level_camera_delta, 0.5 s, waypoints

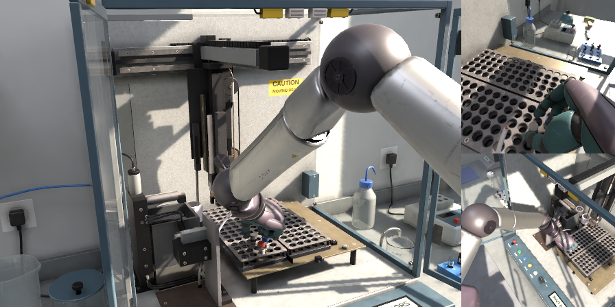R 44 437 856, -24 85 46, 89 0 46, 11, tips 15 28 124, 15 66 125, 7 43 74, -10 41 66, -22 39 59. Camera 496, -1 28 96, 100 3 0

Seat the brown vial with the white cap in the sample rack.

R546448435500501501499t501499500i500500500m500500500r500500500l500500500
